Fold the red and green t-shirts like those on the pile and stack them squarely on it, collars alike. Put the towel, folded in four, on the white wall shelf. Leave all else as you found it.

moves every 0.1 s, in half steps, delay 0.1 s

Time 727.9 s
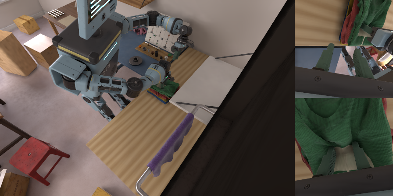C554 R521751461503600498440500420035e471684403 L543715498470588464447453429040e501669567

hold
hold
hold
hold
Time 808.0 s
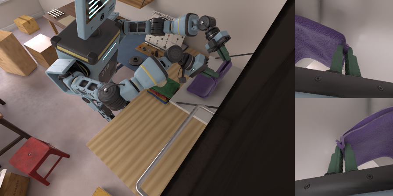C554 R571635378589540480466590528007e457637353 L589634400538540417534410473007e509641488

R494524503504500504500e497502494 L496526501504500504500
R494530503506500506500 L497532503506498506500
R493526504506500506500 L496528504506498506500
R491528506503500506500 L491528506504500507500
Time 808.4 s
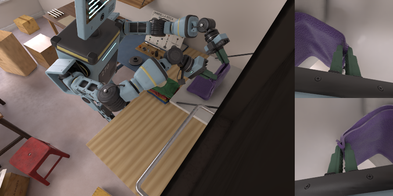C554 R570639378588543481464588530007e457638352 L588639400538543418536412470007e510644489

R491526506503500506500 L490528507504500507500
R489526508506500506500 L489526508504500504500
R486524511506500506500 L487524510504500504500
R484524513504500504500 L484524513504500507500
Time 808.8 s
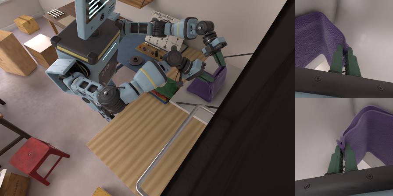C554 R568644379587547483460586532007e457640350 L586645402536547419540414468007e512648493

R483522511504500504500 L481522513504500507500
R481522513504500504500 L483524514504500504500
R481522513504500504500 L483522514504500504500
R483522514503500506500 L483524514504500504500
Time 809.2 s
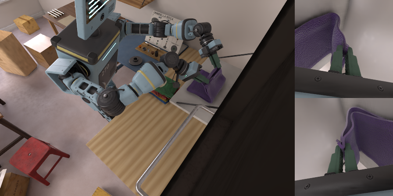C554 R564649382585550484457583535007e456642348 L582650404534551421543417465007e514652499

R484522513503500506500 L484522513504500504500
R484522513504500504500 L484522513503500506500
R483524511504500504500 L481522513503500506500
R483522511504502504500 L481522513504500504500
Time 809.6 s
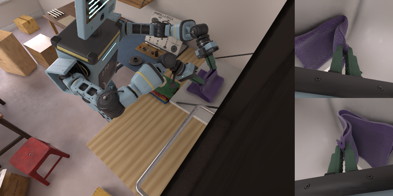C554 R560654385583554486454581537006e455643347 L579655407532554422546419463007e515656504

R484520513 L484520513
R489512508501500504500 L491512508501502501500
L497504503
L500500500501500501500
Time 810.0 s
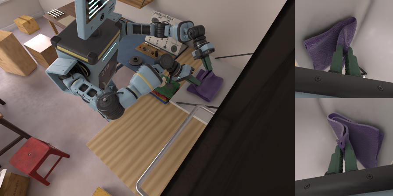C554 R557659387582556486452579539006e455645346 L576659410531556423547421461007e516659508

hold
hold
hold
R497504503 L497502503
R496508504 L494506503
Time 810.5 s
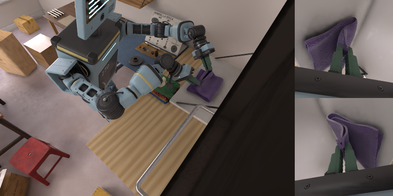C554 R557658387581557486452579539006e455645346 L576659410531557423548421461007e516659508

R494510506501500501500 L493508504500500503500
R494508506 L494508506
R494508506 L493506507501500501500
R493508507501500501500 L491506506503500503500
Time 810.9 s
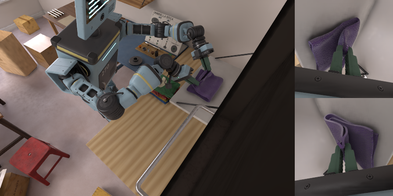C554 R556660388581557487451578539006e455645346 L574660411530557423549422461007e516660510

R493506507 L491506506
R491506506501500501500 L491506506
R491506506 L493506507501500501500
R493506507503500503500 L491504506
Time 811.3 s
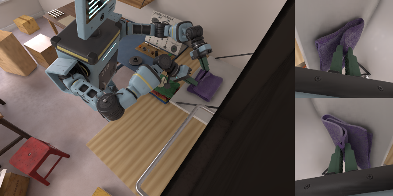C554 R555661390581558487451578540006e454646346 L572661412529558424549423460007e516661512

R493504507 L491504506500500503500
R496502504
L499500501501500501500
hold
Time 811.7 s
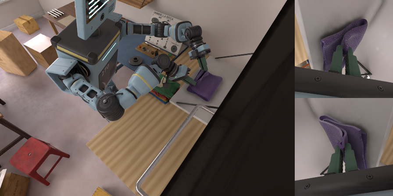C554 R553662391580559488450577540006e454646345 L571662413529559424551424460007e516662513

hold
hold
R501498499500500500508 L501498499500500500506
R503494497500500500518 L503496497500500500516
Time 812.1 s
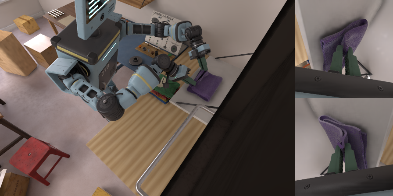C554 R553662391580559488450577540007e454646345 L571662413529559425551424459007e516662513

R504490496 L504492496
R506490494500500500510 L507490496500500500510
R507492496 L507490496
R506492497500500500506 L506492494500500500507
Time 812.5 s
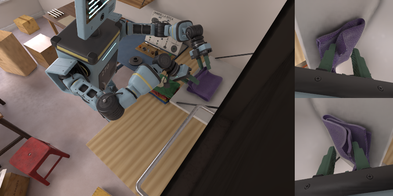C554 R554661390580559488450577540034e454645346 L572660412529559425550424459033e516660512

R504492496 L504494496
R503494497 L503494497
R501498499
hold
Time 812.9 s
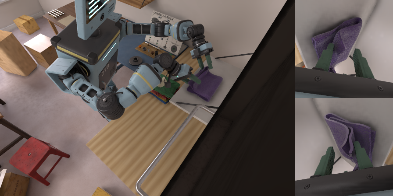C554 R555659389580559488450577540040e455645346 L573659411529559425551424459040e516659510

hold
R493496504 L494498506
R486494511 L486494511
R481492515 L481492515
R480492517 L481494515
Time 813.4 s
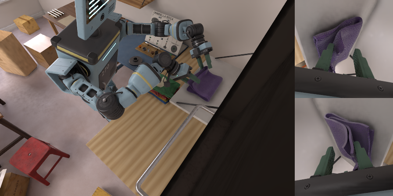C554 R554659390580559488450577540040e454644346 L572659412529559425551424459040e516659512

R480492517 L480494517
R479492518 L479492518
R474490520 L476488521
R473486521 L474486522
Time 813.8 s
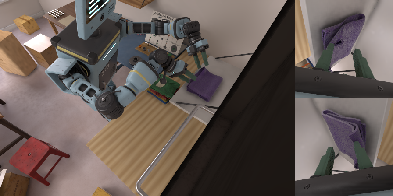C554 R549657394580559488450577540040e454643346 L567657416529559425550424460040e516660517

R470482521 L473482527
R466478522 L473478529
R463472522e493472501 L471472534
R459470521e492472500 L470468535
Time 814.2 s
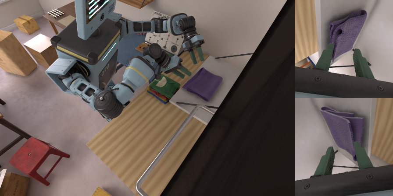C554 R543653398580559488450577540040e453641345 L561653422529559425550424460040e516659524

R459466518 L473466538
R460468517 L476468538
R467470512 L480470531
R474480508 L486478522
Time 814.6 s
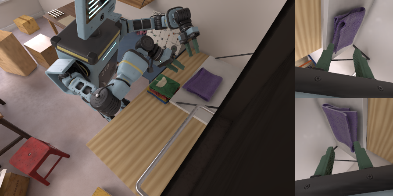C554 R534646402580558488450577540040e451635345 L555646430529559425550424459040e515657531

R487488504 L494490511
hold
hold
hold
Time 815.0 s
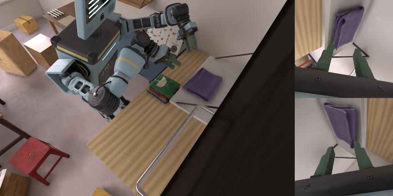C554 R530643404580559488450577540040e451633345 L553643433529559425550424459040e515656533

R477512508503498506520 L486510525503496503519
R457522516507496510500 L473520549507490507500
R452528519506494511500 L468528559510488510500
R455532519506494511520 L468532553510490510521
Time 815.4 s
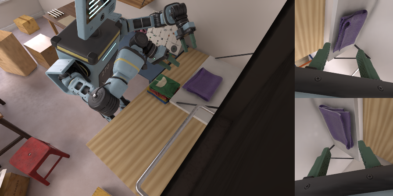C554 R526646405578562490447574541060e450634344 L551645438530562427554426459059e514656538

R460538514505496514500 L471538548511490511500
R465542509507496516500 L473540544511490511500
R467544510507494516500 L471544542511492511500
R467546510508492514500 L471546539510492513500
